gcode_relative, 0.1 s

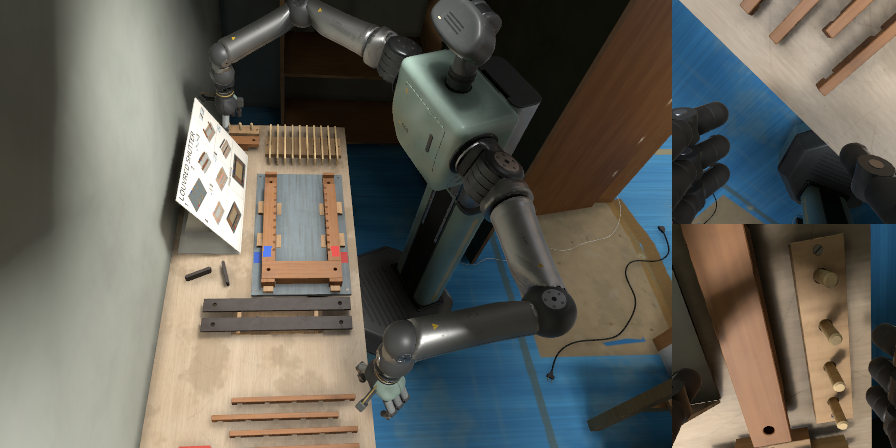R 512 -561 73, -3 -4 -100, -43 -90 5, 111, tips 0 -65 145, 23 64 146, 0 64 146, -23 64 146. L 454 504 135, 0 -1 -100, 36 -93 0, 72, tips 0 46 145, 23 -44 147, 0 -44 146, -23 -44 147. Base. Camera 778 746 1289, -30 -51 -81, -91 40 9

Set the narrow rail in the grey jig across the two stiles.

T1 G91 G1 X2.2 Y-0.7 Z-3.9 A0.2 B-0.3 C1.3 S111.4
T2 G91 G1 X0.0 Y0.0 Z0.0 A0.0 B0.0 C0.0 S72.2
